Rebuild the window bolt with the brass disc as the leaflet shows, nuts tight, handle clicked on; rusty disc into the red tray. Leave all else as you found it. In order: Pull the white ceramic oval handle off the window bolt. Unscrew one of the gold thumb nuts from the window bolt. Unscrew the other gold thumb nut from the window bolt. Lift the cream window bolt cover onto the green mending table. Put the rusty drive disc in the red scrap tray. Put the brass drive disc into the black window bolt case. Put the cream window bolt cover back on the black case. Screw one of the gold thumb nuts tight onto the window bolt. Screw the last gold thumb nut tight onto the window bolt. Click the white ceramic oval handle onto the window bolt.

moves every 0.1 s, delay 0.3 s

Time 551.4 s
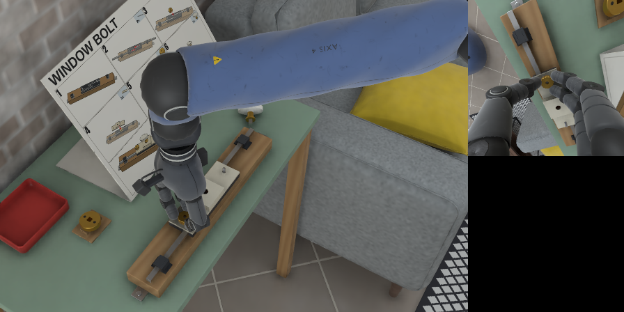C551 R480732405500600500446500584014t500481676i515517677m485517678e586621401

R501497499500463501500m500489496
R501497500500453501500t500514495i500492498
R500498500500451500500t500513495
R500497500501451500500m500489496
R500498500501450500500
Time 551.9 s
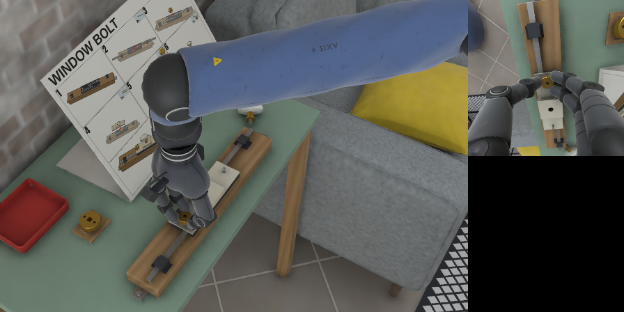C551 R480732405500600499416500554013t500481676i515517677m485517678e586617400

R500498500500450500500i500493497
R500498499500450500500t500513495
R500498499500449501500m500490497
R500497499501449501500i500494498
R499498499501449501500
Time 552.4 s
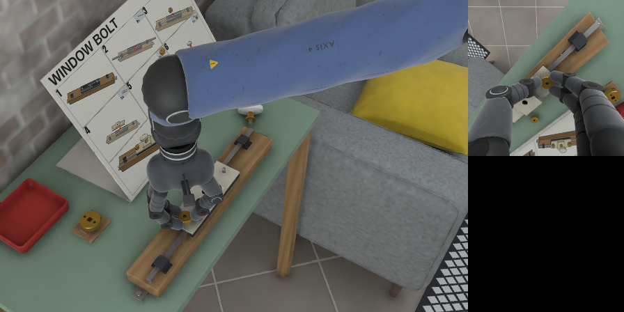C551 R480732406501600500406501465013t500481676i515516677m485517677e584609396

R499498499500449500500
R499498498500450500500
R499498498500450500500
R500498498500449500500
R500498498501448501500
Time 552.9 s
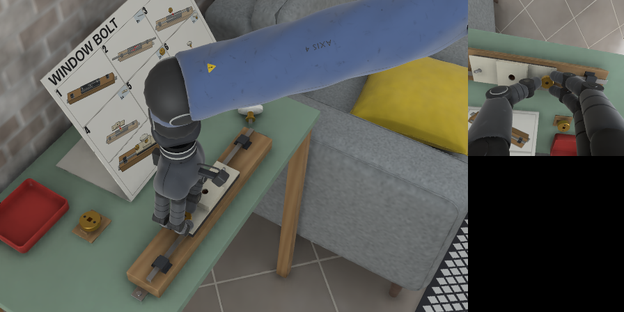C551 R480732406500600500472500404013t500480676i515516677m485516678e581601391

R500498497500447501500
R500498497500447500500
R499498497500447500500
R500498497500447501500
R500498497500447501500
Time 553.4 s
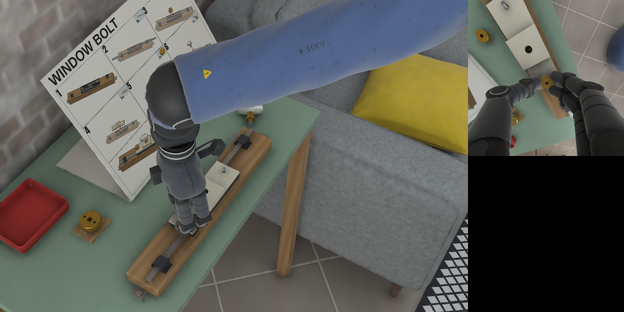C551 R479732406500600500562500422013t500480676i515516677m485516678e576592384

R501498497501447501500
R501499497501447500500
R501499497500447500500
R501499497500446500500
R501498497500447501500
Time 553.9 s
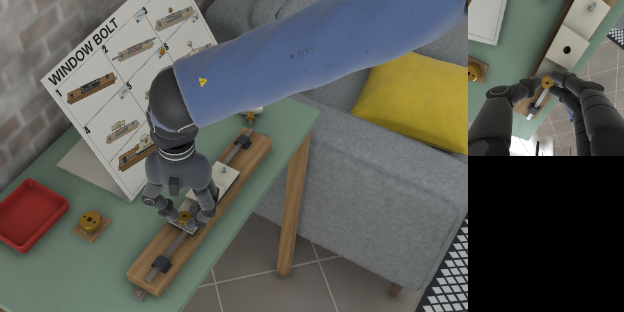C551 R479732406500600501600500507013t500481676i515517677m485517678e570582375

R502499497500446501500
R502499498500446500500t500511496
R502499498500447500500t500505498i500496499m500495498
R501499498500449500500t500499500i500500501m500499500e487497491
R502499499500456500500t500498500i500502500m500501500e496503501
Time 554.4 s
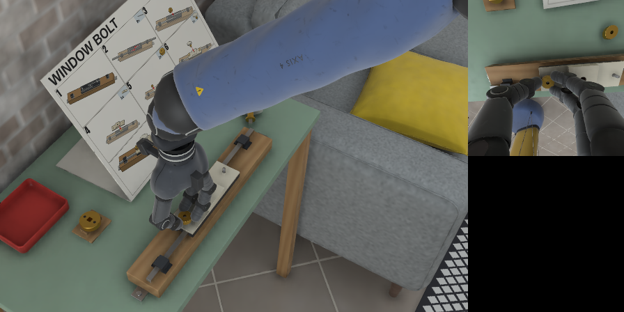C551 R479731405500600500548500588013t500481676i515518677m485517678e562574364

R501499499t500497500i500503500m500502500e503507509
R500498499500502501500t500497500i500504500m500504500e510512517
R500496499500522501500t500496500i500505500m500506500e515515523
R500494499500534500500i500503500m500505499e515515522
R500493499500541500500m500503500e512514519
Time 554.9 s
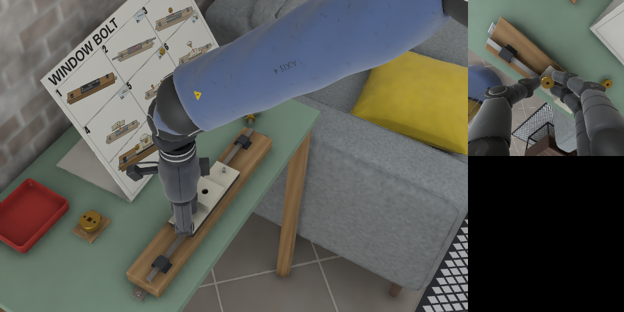C551 R480731405500600500496500600020t500478676i515521678m485521678e562574363

R500494499500547500500t500499500m500501500
R500495500500551500500
R500496500499553499500
R500497500499553499500
R500499499500553500500
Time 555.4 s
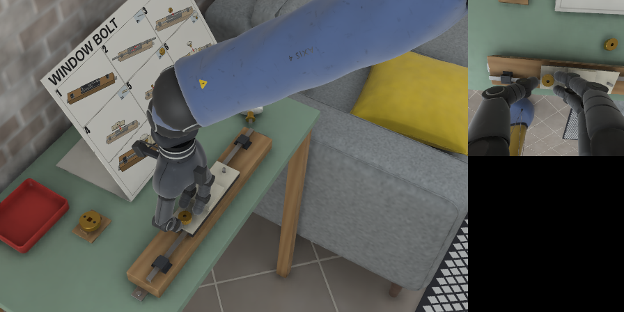C551 R479729405499600500567500574027t500475676i515524678m485525678e571580373

R501499500501552500500
R501498500500552499500
R500498500500552500500
R500498499500551500500
R501498499500548500500
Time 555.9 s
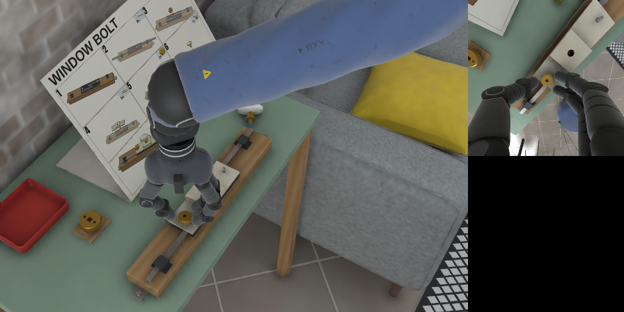C551 R479729406500600500599500487027t500474676i515524678m485525678e577589382

R501498499500545499500
R502499499500544499500e500513508
R501498499500546500500
R501498499500550500500
R502498500500551500500
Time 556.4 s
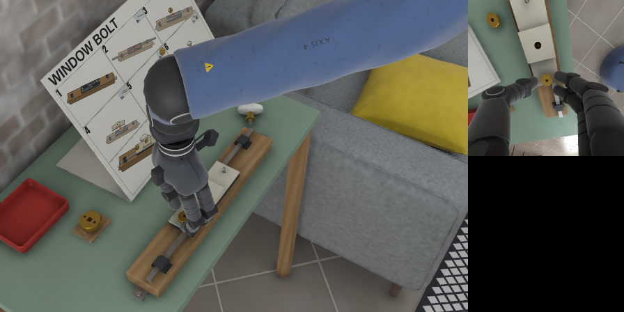C551 R479729406500600500553500415027t500474676i515524678m485525678e580597388

R501499499500550500500
R501499499499550500500
R501498499499550500500
R502498499500550500500
R501498498500550500500
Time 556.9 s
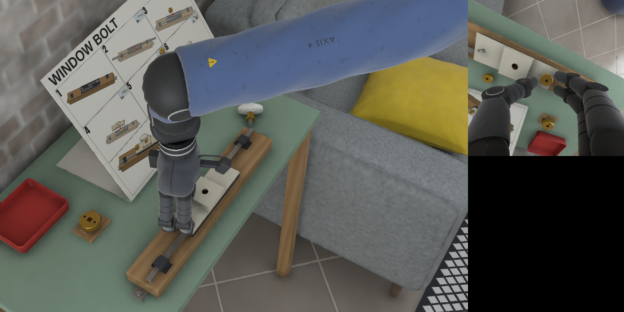C551 R480729406500600500464500407027t500474676i515524678m485525678e583605394

R501498498500550500500
R501498498500550500500
R501499498499550500500
R501499498499550500500
R500500498500549500500
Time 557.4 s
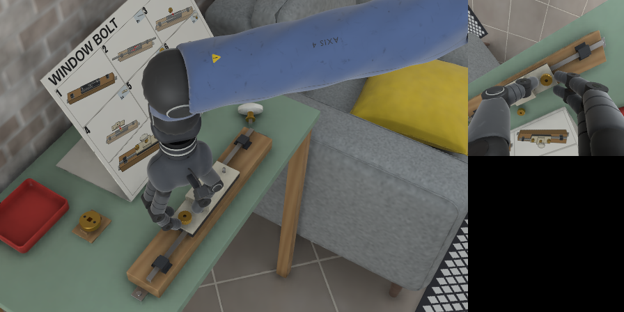C551 R480729406500600500404500473027t500474676i515524678m485525678e586612397

R501502498500549499500t500503500i500497500m500496500
R501503498500550500500t500504500i500495500m500495500
R500503499500549500500t500504500i500495500m500495500
R500502499500539500500t500504500i500495500m500495500e499514505
R501501499500521500500t500501500i500496500m500495500
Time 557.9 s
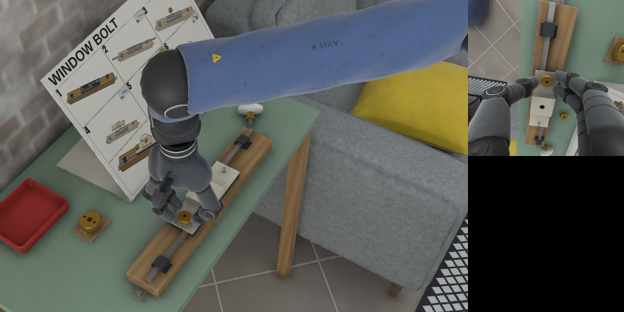C551 R480731405500600500420500560022t500477676i515522678m485522678e586618400

Rt500503499i500498499m500498499
Rt500508497i500495498m500496498
Rt500513495i500492496m500492496
hold
R500498499t500513495i500491497m500492497
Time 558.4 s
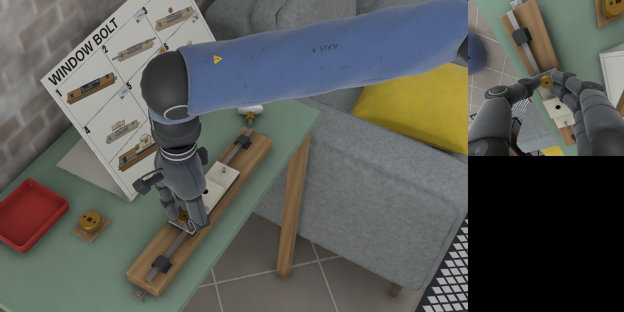C551 R480732405500600500446500584014t500480676i515517677m485517677e586621401

R500498499500491500500e497495498
R501498499500472500500
R501498499500457500500
R501498500500452501500
R500498500500451501500
R500498500501451500500
R500498499501450500500
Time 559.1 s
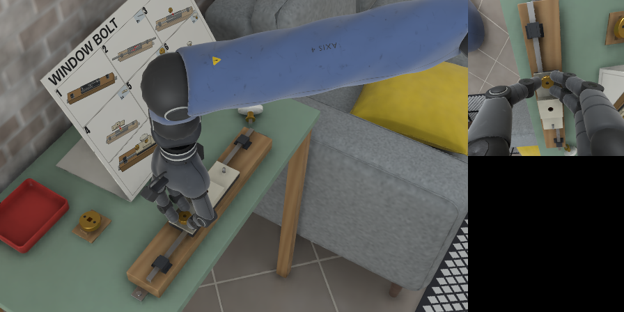C551 R480732405501600500415501553014t500480676i515517677m485517677e586616399

R500498499501450500500
R500498499500450501500
R500498499500449500500
R499498499500449500500
R499498499500450500500
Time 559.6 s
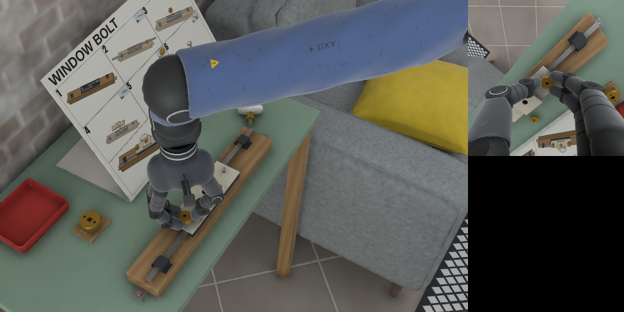C551 R480732406501600500406501466013t500480676i515516677m485517677e584609396

R499498498500449501500
R500498498500449501500
R500498498501449501500
R499498498501449500500
R499498497500448500500
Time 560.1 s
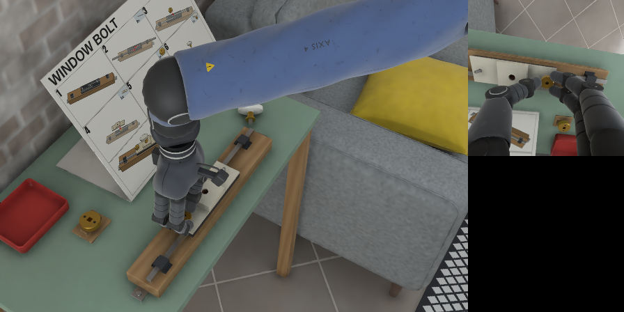C551 R480732406500600500473500404014t500480676i515516677m485516677e581601391

R500499497500448500500
R500498497500447501500
R500498497500447501500
R500499497500447500500
R500499497500447500500
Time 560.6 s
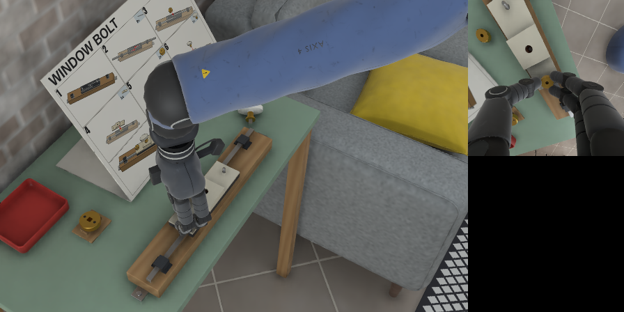C551 R479731406500600500562500422014t500480676i515516677m485516677e576591384

R501499497500447501500
R501499497500447501500
R501499497500448500500
R501499497500448500500
R501499497500446501500
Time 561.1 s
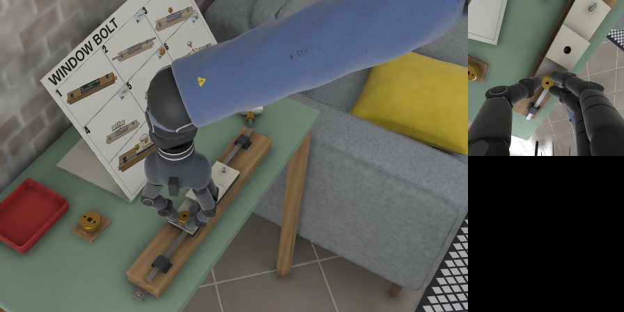C551 R479731406500600500600500508013t500480676i515517677m485516677e570582375

R502499498500446501500
R502499498500445500500t500508497i500493497m500494498
R501499498500447500500t500502499i500498499m500498499
R501499499500450500500t500499500i500501500m500501500e488498491
R501499499500467501500t500497500i500502500m500502500e499504504
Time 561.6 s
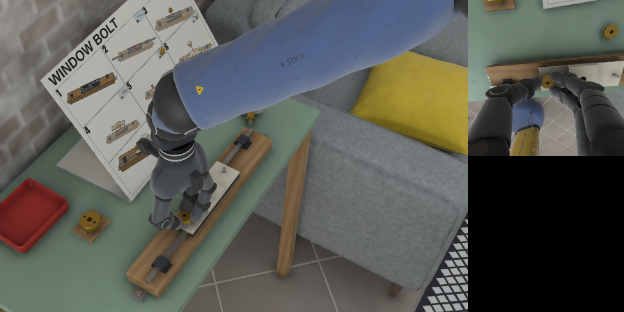C551 R479731405500600500549500587013t500481675i515517678m485517677e561574364

R501499499500490501500t500497500i500503500m500503500e506508512
R500497499500512500500t500497500i500503500m500503500e513514521
R500495499500529500500
R500493500500538500500
R500493499500544500500i500502500m500501500
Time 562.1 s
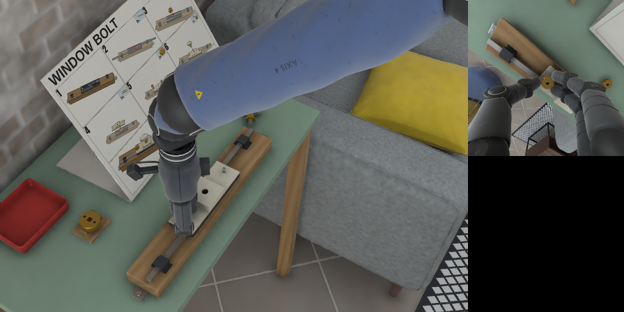C551 R480731405500600500495500600020t500478676i515521678m485521677e562574364

R500494499500550500500t500499500m500502500
R500496500500553500500t500498500
R500497500500553499500t500498501
R500498499500552499500m500501501
R500498499500552500500
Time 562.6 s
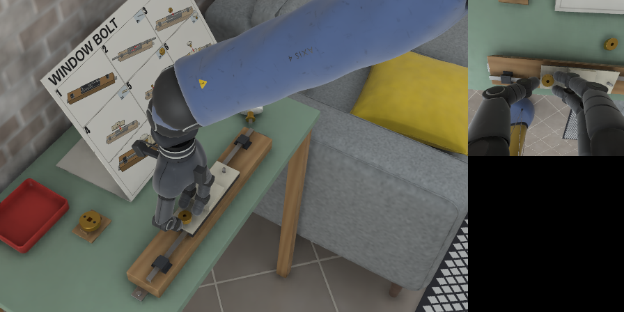C551 R479729405499600500567501574025t500476676i515523678m485523677e571581374

R501498500500552500500i500501500
R501498500500552500500
R500499500500552500500
R501499499500552500500
R501498499500552499500
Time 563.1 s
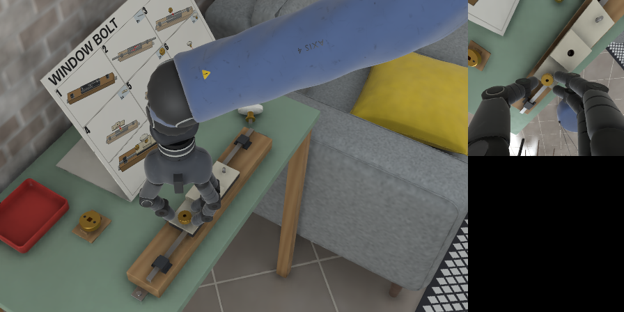C551 R479729406500600500599500487028t500474677i515524678m485525678e577590383

R501498499500551499500
R501498499500547500500e501514509
R502498500500544500500
R502498499500544500500
R502499499499547500500
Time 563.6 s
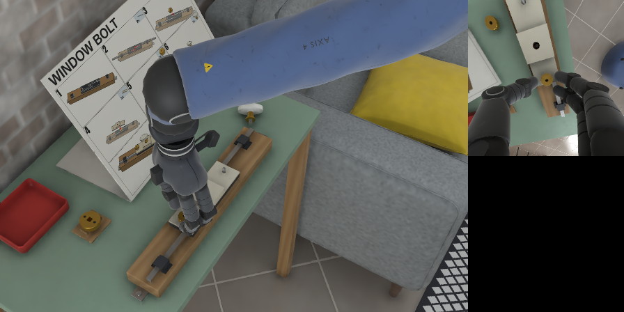C551 R479729406500600500547500412028t500474677i515525678m485525678e581598389

R501499499499549500500
R501498499500549500500
R501498499500550499500
R501498498500550500500
R501498498500550500500
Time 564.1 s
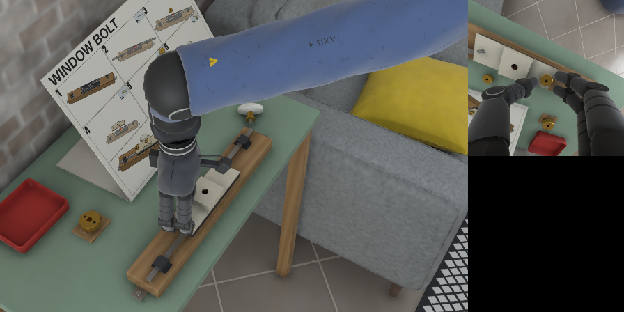C551 R480729406500600500464500407028t500474677i515525678m485525678e584606394

R502499499500550500500
R501498499500549500500
R501499498499549500500
R501499498499550500500
R500501498500550500500
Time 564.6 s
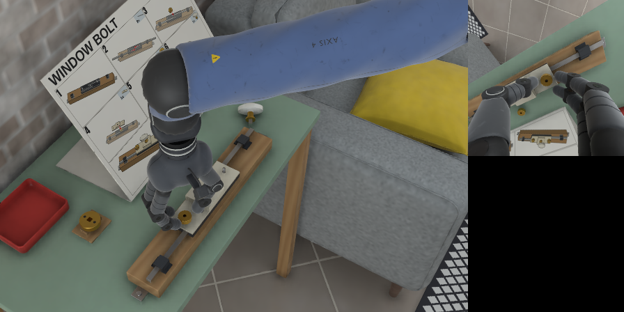C551 R480729406500600500404500473028t500474677i515525678m485525678e585612398

R500503498500550500500t500505500i500496500m500494500
R500504498500549500500e499515506
R500503498500546500500t500505500i500496500m500494499e499515506
R501501499500530500500t500505500i500496500m500495499
R501499499500511500500t500500499i500496500m500497500
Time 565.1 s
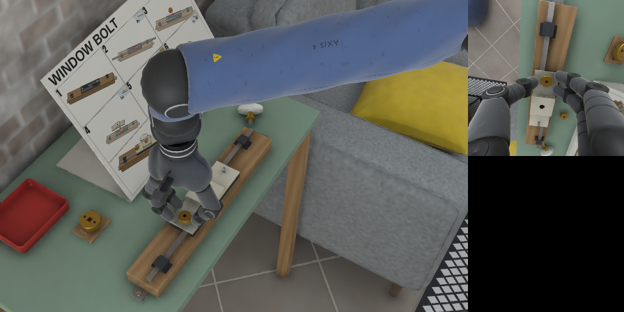C551 R480731405500600500420500560023t500477677i515523678m485522679e586618400

R500498499500502500500t500502499i500501500m500499500
R500499499t500507498i500498499m500497499
Rt500512496i500494498m500493497
Rt500515494i500491497m500490496
R500498499500497500500
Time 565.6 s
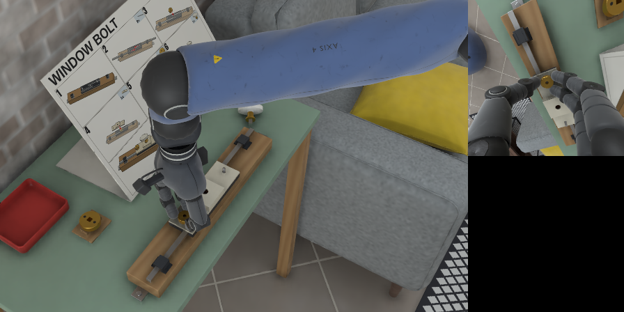C551 R480731405500600500447500585017t500478677i515519678m485518678e586620401

R500498499500482500500t500514495e497492496
R500498499500463501500
R500497499500453501500
R500498500500451500500
R500498500501450500500
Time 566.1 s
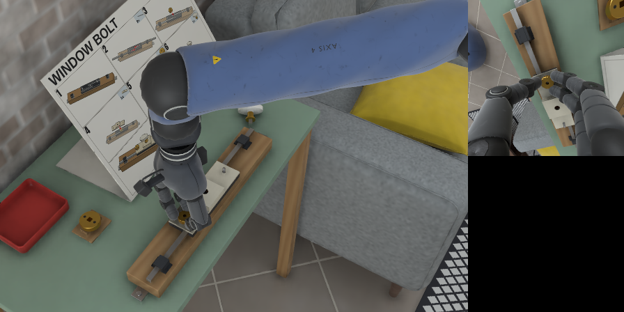C551 R480732405500600500433501574014t500481676i515517677m485516677e586618400

R500498499501449501500
R500498499500449501500
R500498499500449500500
R499498499501448500500
R499498498501448500500
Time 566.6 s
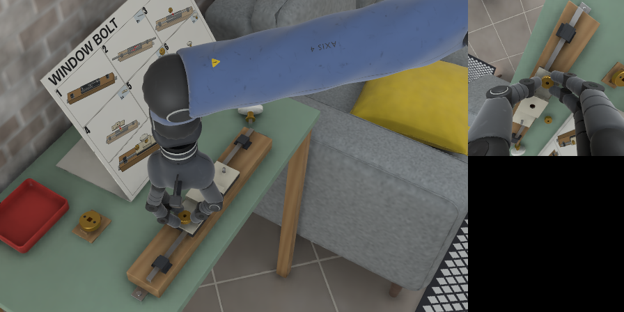C551 R480732406500600500400500493013t500481676i515517677m485516677e585611397

R499498498500448500500
R500498498500448500500
R500498498500448501500
R500498498500448501500
R500498498500448500500
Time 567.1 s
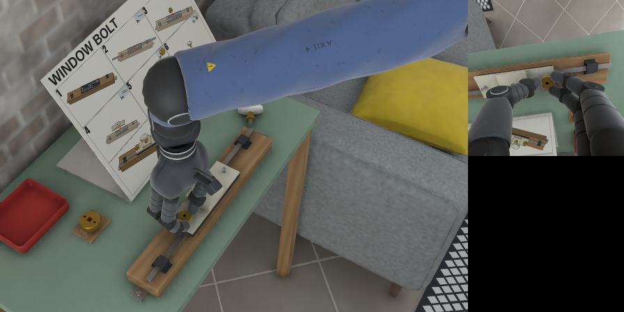C551 R480732406501600500446500416013t500480676i515517677m485516677e581603392

R500498497500447500500e490488491
R500498497500447501500
R500498497500446501500
R501498497501446500500
R501498497501446500500
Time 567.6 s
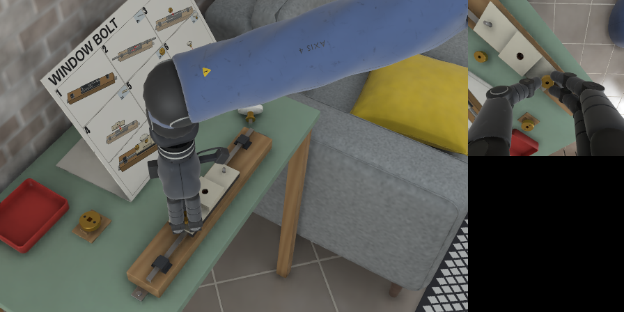C551 R479731406500600500537500407013t500480676i515517677m485516677e578594386

R501498497500446500500
R501498498500446500500
R501498498500446501500
R501498498500446501500
R501499498500447500500i500491497
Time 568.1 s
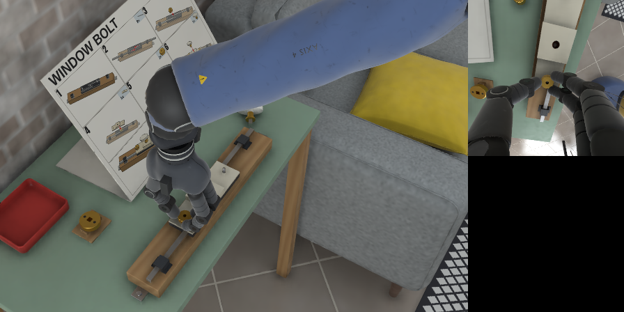C551 R479731406500600500598500478013t500481676i515518677m485515677e572585378

R501499498500447500500
R501498498500446501500
R502498499500445501500t500512496m500492498
R502499499500447501500t500506498i500496499m500496499
R501499499500449500500t500500499i500501500m500499500e484495487
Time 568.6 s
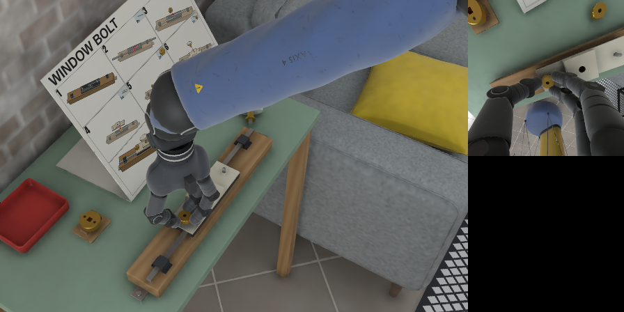C551 R479731405500600500572500569013t500482676i515518677m485516677e564576367

R501499499500456500500t500498500i500502500m500501500e492501496
R500499499t500497500i500503500m500503500e501506507
R500498499500502501500t500497500i500504500m500504500e510512517
R500496499500522500500t500496500i500504500m500506500e516515523
R500494499500534500500t500496500i500502500m500506500
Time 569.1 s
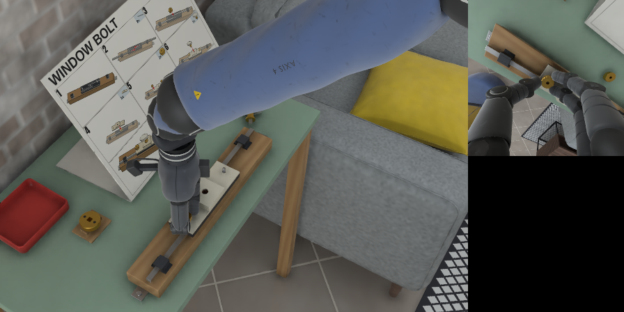C551 R480731405500600500492500600017t500479676i515520678m485518678e560573361

R499493499500541500500m500504500
R500493499500547500500m500501500
R500495499500552500500
R500497500500554500500
R500498500500553499500
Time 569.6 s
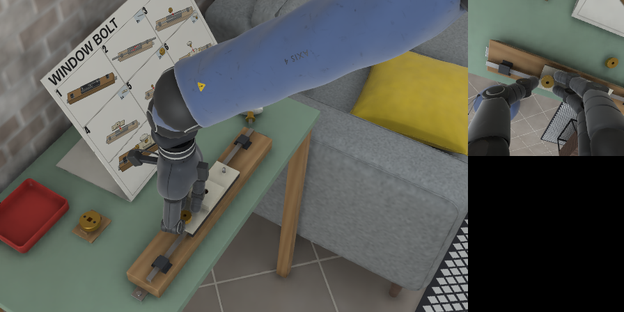C551 R479730405500600500543501590027t500474676i515524678m485525678e569579371

R500498500500553499500
R501498499500552500500
R501498499500552500500
R501498500500552500500
R500499500500552500500
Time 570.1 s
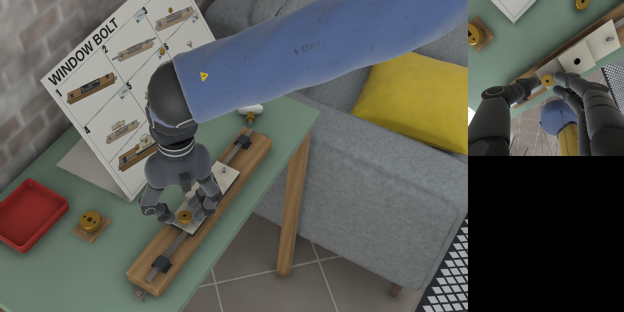C551 R479729406500600500599500515027t500474676i515524678m485525678e576587381

R501499500500551500500
R501498500500549499500
R501498499499546499500e500513508
R501498498500544500500
R502498499500545500500
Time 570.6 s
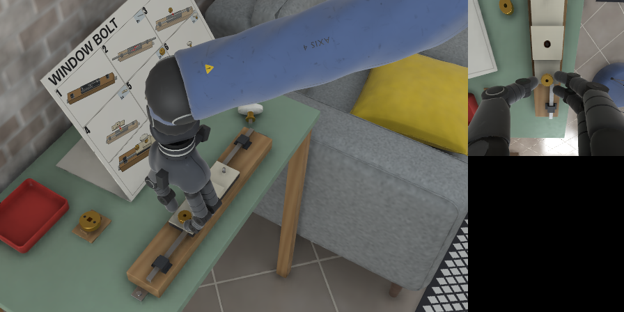C551 R479729406500600500569501428027t500474676i515524678m485525678e580597388

R502498499500548500500
R501499499500550500500
R501499499500550500500
R501498499500550500500
R501498498499550500500
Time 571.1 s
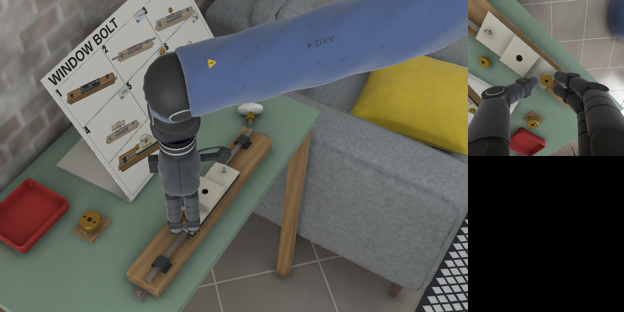C551 R480729406500600500491500400027t500474676i515524678m485525678e583603393

R501498498499549500500
R502498499500550500500
R501498499500550500500
R501500498499549500500
R501502498499549500500
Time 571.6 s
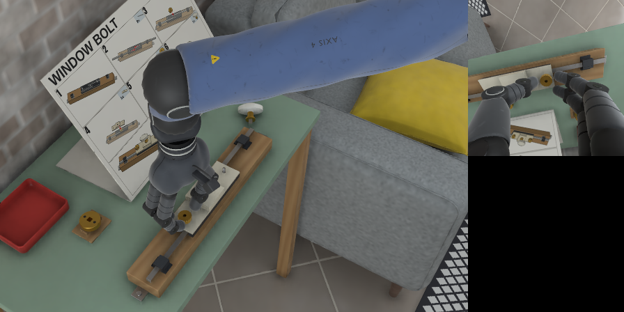C551 R480729406500600500415500447027t500474676i515524678m485525678e585610397

R501502498500549499500t500505500i500496500m500496500
R500503498500549500500
R500504498500546500500t500505500m500496500
R501502499500530500500t500501500i500496500m500496500
Rt500499500m500496500
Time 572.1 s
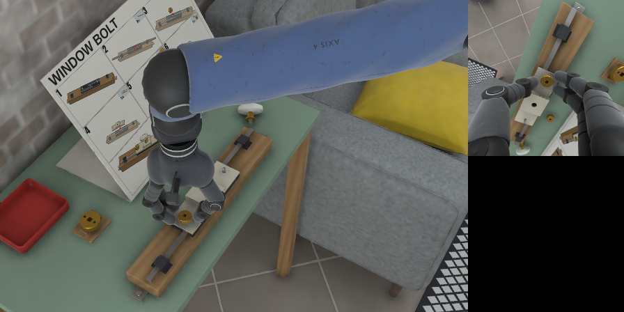C551 R480730406500600500406500535023t500477676i515522678m485523678e586616399

Rt500501500i500501500m500501500
Rt500506498i500498499m500498499
Rt500510497i500496498m500495498
Rt500510496i500494498m500494498
R500498499500497500500t500510496i500494498m500494498
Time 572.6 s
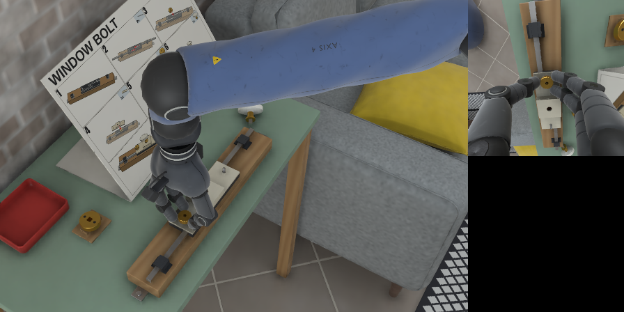C551 R480732405500600500424500565016t500480676i515518677m485518677e586618400

R500498499500480500500t500511496i500494498m500493498
R501498500500462500500t500512495i500494498m500492497
R500498500500452501500
R500498500500451501500
R500498500501450500500t500511496
R500498500501449500500m500493498
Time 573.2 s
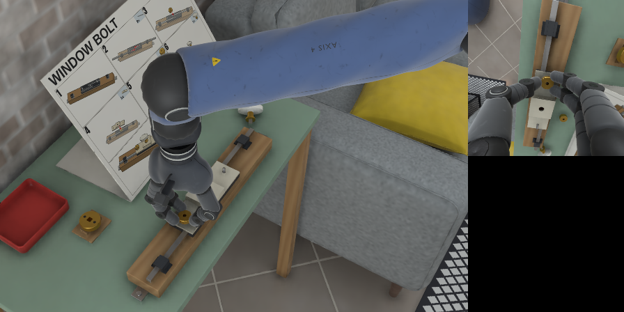C551 R480732406500600500403500525014t500480676i515517677m485517677e585615399

R499497499500448500500
R499498499500448500500
R499498499500448501500
R499498499500448501500
R499498499501449500500
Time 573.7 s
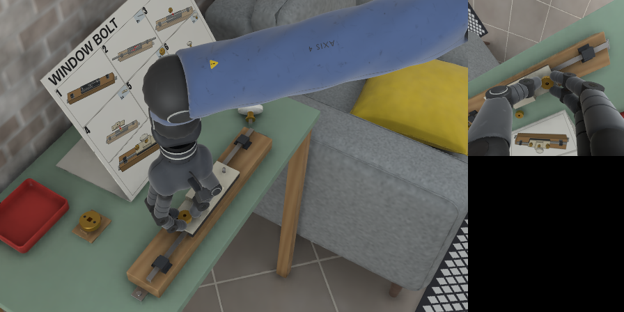C551 R480732406501600500422500438014t500480676i515516677m485517677e583608395

R499498498501449500500
R499498498500448501500
R499498498500448501500
R499498497500448500500
R499498497500448500500
